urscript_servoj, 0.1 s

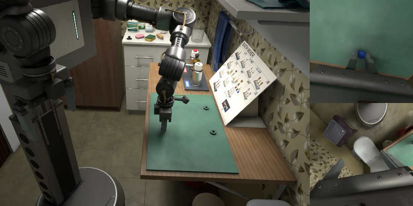R joints 142 38 -124 144 -60 25 -170, 350 -260 1210, 0 0 -100, 0 100 0, 110. L joints 84 21 -114 102 -65 -11 15, 466 164 909, 0 0 -100, 44 -90 0, 23. Torso joints 863. Base. Camera 740 -532 1561, -34 74 -58, 90 44 4
servoj([2.4781, 0.6713, -2.1657, 2.5066, -1.0394, 0.4284, -2.9716]) # right
rq_move(0) # right
servoj([1.4616, 0.3680, -1.9942, 1.7757, -1.1388, -0.1942, 0.2692]) # left
rq_move(201) # left
set_torso([0.863])
set_base([0.000, 0.000, 0.0000])

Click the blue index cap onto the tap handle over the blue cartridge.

servoj([2.4784, 0.6713, -2.1654, 2.5074, -1.0391, 0.4283, -2.9707]) # right
servoj([1.4761, 0.3752, -1.9876, 1.7942, -1.1505, -0.1864, 0.2802]) # left
rq_move(221) # left
set_base([0.000, 0.000, 0.0001])
